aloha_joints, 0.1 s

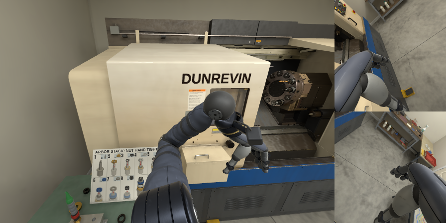R joints 162 1 -97 46 -60 110 -132, 371 7 826, 0 0 -100, 100 0 0, 96, tips 15 -12 123, 21 106 124, 4 106 125, -13 107 122, -28 104 102. L joints 17 75 40 140 95 -113 43, 313 351 462, 0 0 -100, -100 0 0, 96, tips 15 12 123, 21 -106 124, 4 -106 125, -13 -107 122, -28 -104 102. Torso joints 852. Base. Head 85 20. Camera 57 93 745, 8 94 -34, 100 -9 0
[0.291, 1.305, 0.692, 2.442, 1.655, -1.968, 0.753, 1.00, 0.015, 0.012, 0.123, 0.021, -0.106, 0.124, 0.004, -0.106, 0.125, -0.013, -0.107, 0.122, -0.028, -0.104, 0.102, 2.831, 0.021, -1.691, 0.809, -1.041, 1.913, -2.298, 1.00, 0.015, -0.012, 0.123, 0.021, 0.106, 0.124, 0.004, 0.106, 0.125, -0.013, 0.107, 0.122, -0.028, 0.104, 0.102, 0.852, 0.000, 0.000, 0.000, 1.482, 0.350]

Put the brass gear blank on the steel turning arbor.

[0.292, 1.296, 0.705, 2.444, 1.660, -1.982, 0.751, 1.00, 0.015, 0.012, 0.123, 0.021, -0.106, 0.124, 0.004, -0.106, 0.125, -0.013, -0.107, 0.122, -0.028, -0.104, 0.102, 2.836, 0.019, -1.688, 0.809, -1.039, 1.917, -2.295, 1.00, 0.015, -0.012, 0.123, 0.021, 0.106, 0.124, 0.004, 0.106, 0.125, -0.013, 0.107, 0.122, -0.028, 0.104, 0.102, 0.852, 0.000, 0.000, 0.024, 1.482, 0.350]
